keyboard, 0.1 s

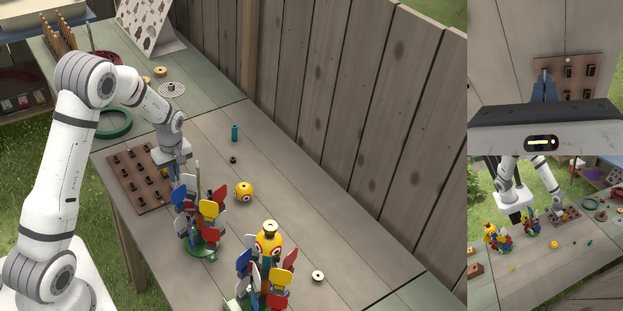R -170 1011 987, 0 100 0, -86 0 -52, 2. Base. Camera 1939, 1 68 73, 100 -1 0

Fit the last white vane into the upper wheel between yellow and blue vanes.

> r2 x2
